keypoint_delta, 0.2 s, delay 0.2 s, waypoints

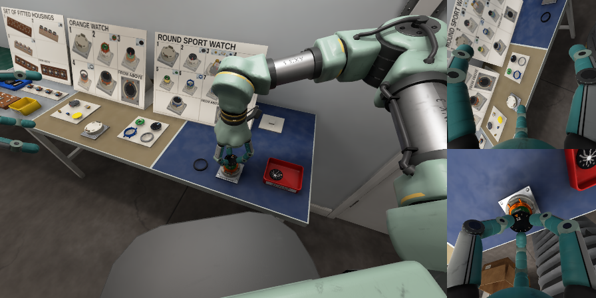R 23 422 328, 0 100 0, 22 0 -98, 27, tips 0 -21 145, 20 11 145, -18 10 146. L -400 243 297, 66 59 46, 43 21 -88, 142, tips 0 82 147, 71 -41 147, -71 -41 147. Base. Camera 498, 0 76 65, 100 0 0

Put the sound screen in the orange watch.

R499515500503500487497500515t500507497i489494495m512493494 L500500500 B500500500
